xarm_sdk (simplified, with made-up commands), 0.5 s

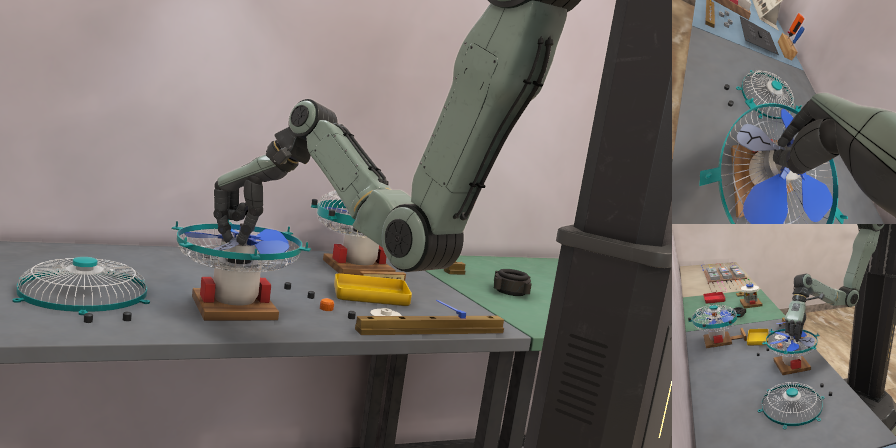R 621 -30 156, 0 0 -100, 93 36 1, 0, tips 19 43 149, 21 69 150, 8 53 89, -14 48 79. Base. Camera -369 885 466, 62 -76 -20, -75 -65 12
arm.set_servo_cartesian([620.8, -30.2, 155.9, 179.7, -0.1, 110.9])
arm.set_gripper_position(0)
arm.move_thumb(19.3, 42.6, 148.6)
arm.move_index(21.5, 69.4, 150.1)
arm.move_middle(8.4, 52.7, 88.7)
arm.move_ring(-13.6, 48.3, 79.4)
base.move(0.0, 0.0, 0.0)

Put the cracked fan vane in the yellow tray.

arm.set_servo_cartesian([622.1, -32.1, 157.6, 180.4, -3.1, 110.9])
arm.move_thumb(21.3, 54.9, 144.7)
arm.move_index(23.3, 58.8, 145.8)
arm.move_middle(8.4, 52.8, 81.7)
arm.move_ring(-13.6, 48.3, 72.5)
base.move(0.1, 0.0, 0.0)
